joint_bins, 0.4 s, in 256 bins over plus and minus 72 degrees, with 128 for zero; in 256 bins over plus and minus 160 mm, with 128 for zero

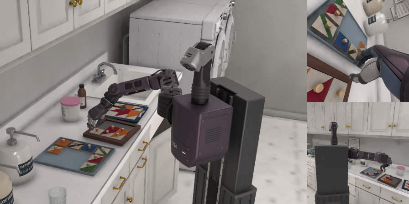R joints 92 125 -111 88 125 -40 -88, 206 -612 934, 14 -33 -93, 92 39 0, 25, tips 12 20 105, 20 58 105, 6 58 105, -8 33 55, -18 33 50. Torso joints 697. Base. Camera 879 1100 1865, -46 -79 -40, -87 49 4

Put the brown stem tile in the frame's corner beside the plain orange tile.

89 117 140 143 108 168 181 80 128 128 128 128 128 128 128 128 128 128 128 128 128 128 128 131 128 128 128
